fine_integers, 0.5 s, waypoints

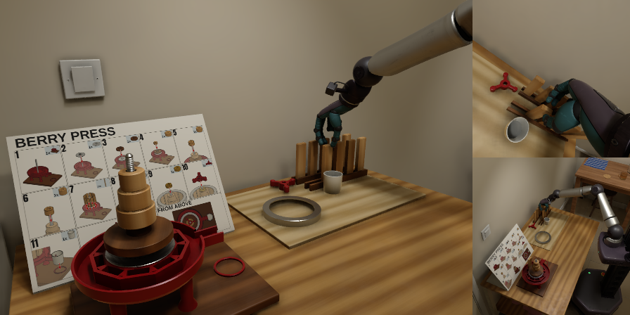R 635 -386 147, 0 0 -100, 95 -31 0, 26, tips 15 27 124, 23 67 125, 6 67 125, -10 40 66, -21 39 60. Base. Camera 187 526 402, 64 -71 -29, -75 -66 -3
63498,-38626,14712,-25414,-18402,2,2588,1512,2652,12376,2340,6733,12497,613,6746,12488,-968,3977,6558,-2136,3902,5956,0,0,0

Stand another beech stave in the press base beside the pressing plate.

63563,-38618,13567,-25414,-18411,-1,2208,1512,2952,12376,2340,6333,12497,613,6346,12488,-974,3995,6490,-2117,3904,5966,-12,-14,0
